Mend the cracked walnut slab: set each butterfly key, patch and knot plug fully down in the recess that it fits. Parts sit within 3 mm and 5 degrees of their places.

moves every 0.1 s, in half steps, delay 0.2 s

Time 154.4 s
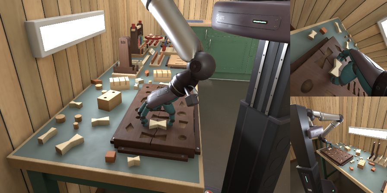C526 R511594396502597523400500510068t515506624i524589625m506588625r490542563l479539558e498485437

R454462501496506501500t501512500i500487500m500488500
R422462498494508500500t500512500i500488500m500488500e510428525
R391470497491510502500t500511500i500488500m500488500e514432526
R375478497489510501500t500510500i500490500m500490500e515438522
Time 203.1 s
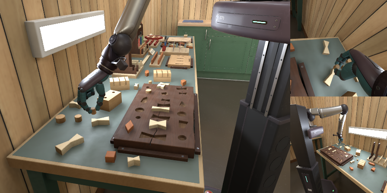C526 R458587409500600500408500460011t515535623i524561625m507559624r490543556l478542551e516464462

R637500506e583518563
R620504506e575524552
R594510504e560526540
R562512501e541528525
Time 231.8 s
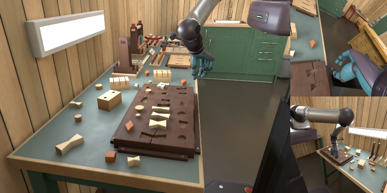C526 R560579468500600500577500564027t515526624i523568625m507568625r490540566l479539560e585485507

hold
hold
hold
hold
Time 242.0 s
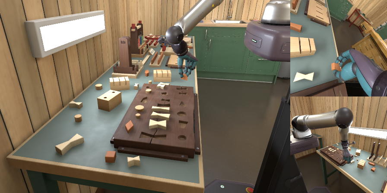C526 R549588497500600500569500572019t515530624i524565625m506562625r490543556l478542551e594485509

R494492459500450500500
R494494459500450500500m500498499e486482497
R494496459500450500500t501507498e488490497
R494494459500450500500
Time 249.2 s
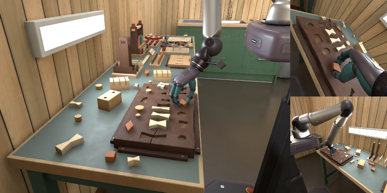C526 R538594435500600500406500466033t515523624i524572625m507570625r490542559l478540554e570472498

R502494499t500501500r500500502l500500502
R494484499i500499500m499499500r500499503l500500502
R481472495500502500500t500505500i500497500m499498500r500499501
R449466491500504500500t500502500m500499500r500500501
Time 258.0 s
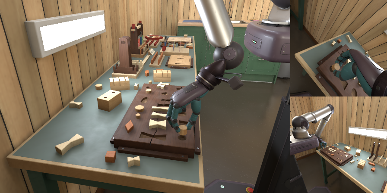C526 R529588381500600500401500486019t516530624i524565626m506563626r490543557l478541552e528462426

Rm500499499r500499502l501499502
Rr500499502
Rt501505499
Rt501506499m500498500
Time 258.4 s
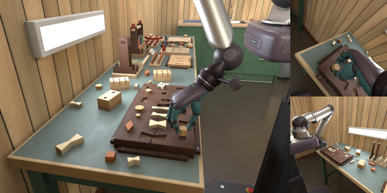C526 R529588381500600500401500486020t515529624i524565625m506563625r490542558l479541552e528463425

Rt501507498i499496499m500497499
Rr500500499
Rl500501499
hold
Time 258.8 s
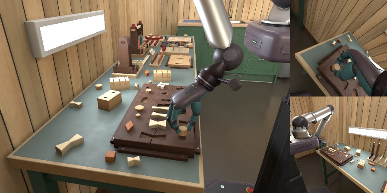C526 R529588381500600500401500486020t515530624i524565625m506563625r490542559l479540553e528463425

Rt501507498r500501499
Rt501508498i500495499r500501499l500500499
Rr500501498
R501502502t500509498i499494498m500497499
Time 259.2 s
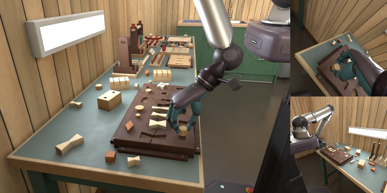C526 R529588381500600500401500486019t516530624i524565625m506563625r490542558l478541552e528463425

R501510502
R501518502t501508498i499495499l500501499
R501520502
R501516502
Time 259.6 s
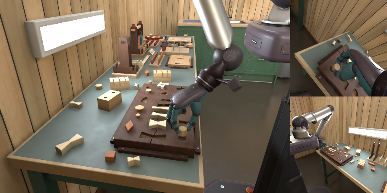C526 R528589381500600500401500486019t515530624i524565625m506563625r490543556l478541551e528463425

R501512502500500500500
R502510500t501507498
R502508500t501506499i499496499l501499501
R501506502m500498500r500500501
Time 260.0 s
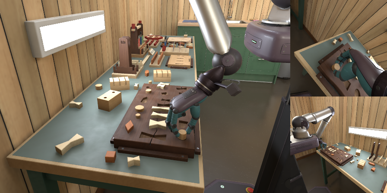C526 R528592381500600500401500486019t515530624i524565626m506563625r490543556l478542551e526466425

Rt500506499m500499500
R503502503l500500501
Rt500505499i500497499r500499501l500500501
Rt500504499m500499500r500499502l500499502
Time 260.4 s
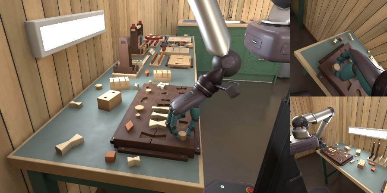C526 R528593381500600500401500486019t516529624i524565626m506563626r490543557l478541552e526468425

Ri499498499
Rt500503499r500499502l501499502
Rm500499499r500499502
Rt500505499i500496499
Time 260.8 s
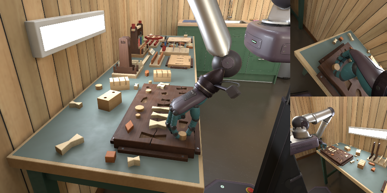C526 R529594381500600500401500486020t515529624i524565625m506563626r490542559l478540554e526468425

R502502500t500507498m500498499r499500500
Rt501510498i499495499m500497499r499501498l500501498
R501504502i499494499m500496499r500501497
Rt501507499i499496499m500497499r500500498l500500499
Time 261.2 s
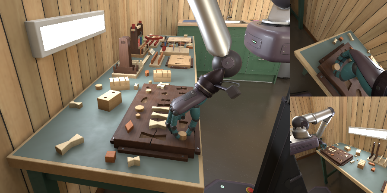C526 R529594381500600500401500486019t515530624i524565625m506563625r490541560l479540555e526468425

R501502502t500502499i500498499m500499499r500499501l500499501
Rt500499500i500501500m500501500
Rt500497500i500503500m500504500r500500502
Rt500495500i500505500m500506500
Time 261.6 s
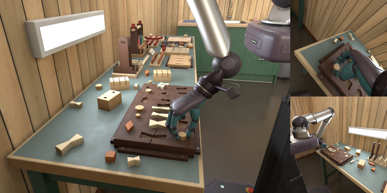C526 R529594381500600500401500486020t515529624i524565625m506563625r490541559l478540554e526469425

Rt500493500i500506500m500508500r500500502l501500502
Rt499493500i500503500m500505500r500500503l501499503
Rt499494500m500502500r500501503
Rt499494500i499501500m500501500r500500502l500499502
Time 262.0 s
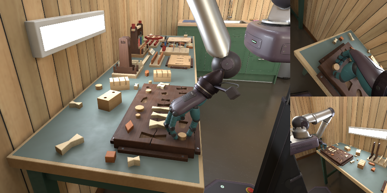C526 R528594381500600500401500486031t515524624i524571625m506570625r490541561l479540555e526469425

R504498501t500496500m500501500r500500502l500500502
R504494501t500500501
R500482500t500503500i500501500r500500502
R494470499500502500500t500501500i500503500m500503500r500499501l500500501
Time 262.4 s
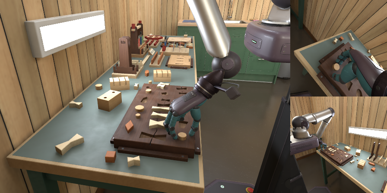C526 R529594381500600500401500486039t515518624i523572625m506572625r490541564l479539558e526469425

R470466494500504500500r500499501
R443470487500508500500
R411478477500512500500e513468499
R390486472500514500500
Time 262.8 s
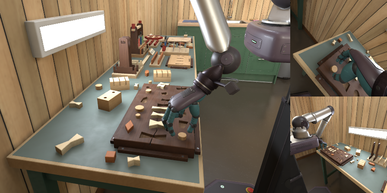C526 R526590381500600500401500487040t515519624i523575625m506574625r490540566l478539559e527465425

R376492468500514500500
R370496467500514500500
R368498466500514502500
R368500466500514502500
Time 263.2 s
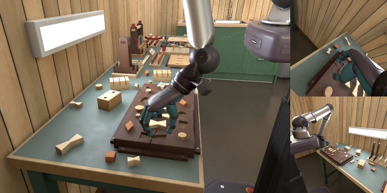C526 R508588376500600501400500495041t515519624i523575625m506575625r490540566l478539559e529460424

R374502468498514501500e491526471
R382506470498514500500e489534472
R407512478500512500500
R434516483500508502500
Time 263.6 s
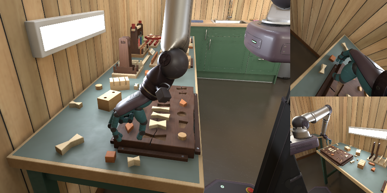C526 R487589370500600500400500503041t515519624i523575625m506575625r490540566l478539559e528462418

R465518491
R484516498
hold
hold
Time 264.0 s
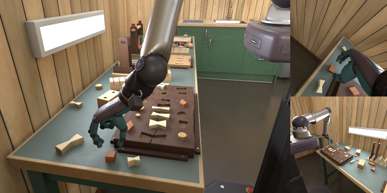C526 R475592367500600500400500507041t515519624i523575625m506575625r490540566l478539559e527468414

R504500501
hold
hold
R504512501
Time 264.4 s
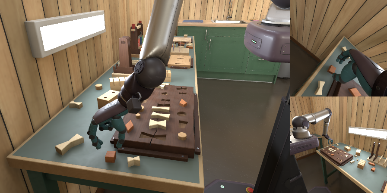C526 R475593367500600500400500507041t515519624i523575625m506575625r490540566l478539559e526469414

R504528501t500501500
R504540501t501505500i500498500m500498500
R502542500t500504500i500496500m500495500
R502534500500500500500t500503500i500495500
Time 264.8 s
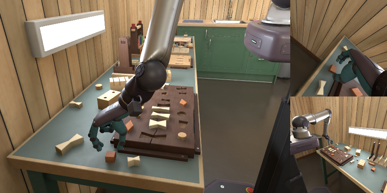C526 R475595367500600500400500507040t515520624i523575625m506575625r490540566l478539559e526470414

R502526500t500504500i500498500m500498500
Rt500499500
Rt500499500i500499500
Rt500499500
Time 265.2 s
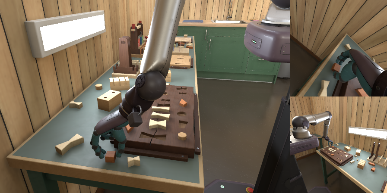C526 R475601367500600500400500507031t515525624i523571625m506570625r490540566l478539559e525476412

Rt500505500i500495500m500495500
Rt500505500
Rt500505500i500496500m500495500
R503498503t500504499m500498499
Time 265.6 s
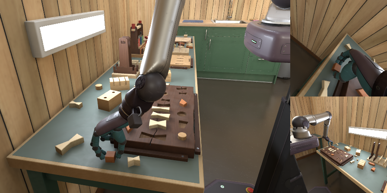C526 R475602367500600500400500507027t515526624i523568625m506568625r490540566l478539559e524476412

Rt501510497i500496499m500496498r500500497l501501498
Rt501514496i499493498m499494497
Rr500500497l501501497
Rt501513497i499493498m500493498r500500497
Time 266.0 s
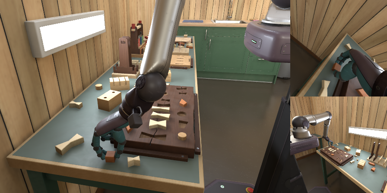C526 R475602367500600500400500507022t515529624i524566625m507566625r490540564l479539558e524476412

Rr500500497l500500498
Rr500500497l500500498
Rr500500497l500500498
Rt501511497m499495498l500501498
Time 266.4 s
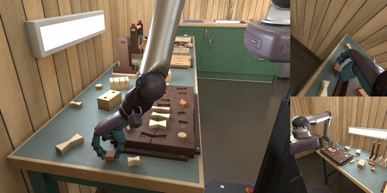C526 R475602367500600500400500507021t515529624i523565625m507565625r490540561l479540555e524476412

Rt501510497i500495498r500501497l500501498
R503488503t501509498i500495499m500496499l500501498
R503470503500502500500m500496499l500501498
R510446517500508500500t501510497i499495499r499501499
R519424538500518500500
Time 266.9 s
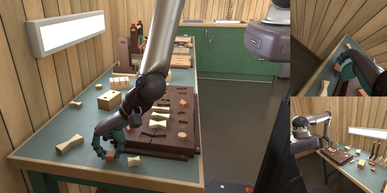C526 R475602367500600500400500507022t515529624i524565625m506565625r490541557l478541552e524476412

R534420567500530500500t501509498r500502499e519426540
R547430591500540500500
R556450611500546500500
R562466621500548500500
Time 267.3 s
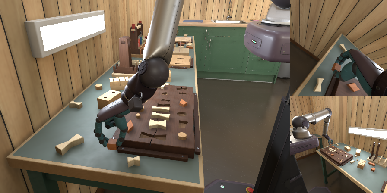C526 R478591372500600500401500515022t515529624i523566625m506566625r490542556l478542551e527467416

R565476626500550500500
R566484630500550500500
R567490631500550498500
R567494633500550498500t500508498i500496499e516480558
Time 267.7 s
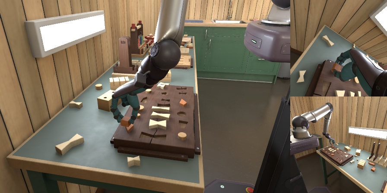C526 R487585390500600500409500541022t515529624i523565625m506566625r490543556l478542551e530457424

R567496633502550499500e516484560
R567498633502548500500
R567500631500548500500i499496499
R567502631500548500500
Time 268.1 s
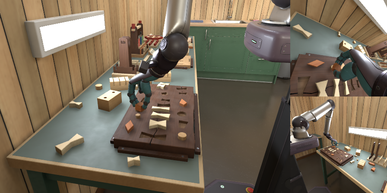C526 R497583412500600500424500565022t515529624i524565625m506566625r490543556l478542551e533453433

R567502631500548500500
R567504631500546500500
R567506631500546500500e524496568
R565508626500544500500e526498569
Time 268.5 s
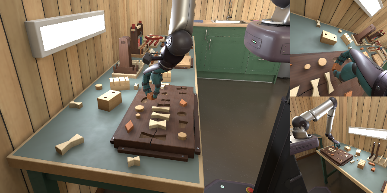C526 R508584433500600500444500583022t515529624i523565625m506566625r490543556l478542551e536451443

R558512610500538498500e521504561
R544516586500530498500
R531518556500520498500
R515516529
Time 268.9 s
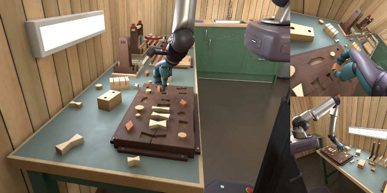C526 R518585454500600500467500594022t515529624i523565625m506566625r490543556l478542551e540450454

R507512512502504500500
hold
R502502500
hold
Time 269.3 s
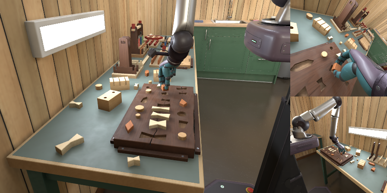C526 R522588461500600500475500597022t515529624i523565625m506566625r490543556l478542551e541452458

hold
hold
hold
R500500498
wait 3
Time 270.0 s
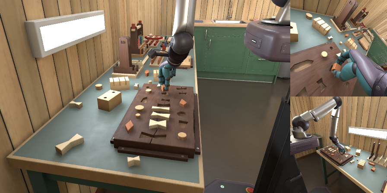C526 R522588461500600500475500597022t515529624i523565625m506566625r490543556l478542551e540453458

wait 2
R502508499500502500500
R502514499
R502520499
R502518500
R502516500
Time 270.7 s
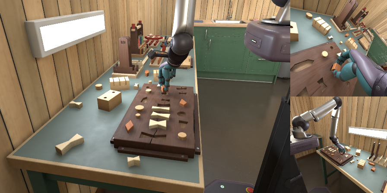C526 R522589460500600500476500597022t515529624i523565625m506566625r490543556l478542551e539454458

R502512500
R502510500
R502506500
R502506500
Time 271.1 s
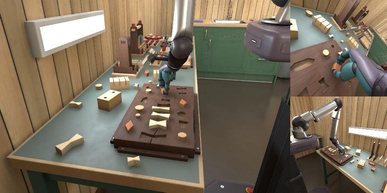C526 R522592460500600500476500597022t515529624i523565625m506566625r490543556l478542551e538457458

hold
hold
hold
R502500499
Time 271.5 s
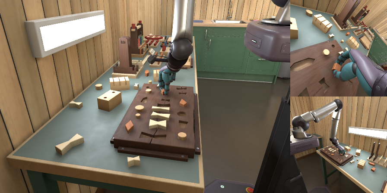C526 R522593461500600501476500597022t515529624i523565625m506566625r490543556l478542551e537458458

R502502499
R502504499
Rt501506499i500496499m500497499
Rt500502500i500499500m500499500
Rt500499500i500501500m500501500
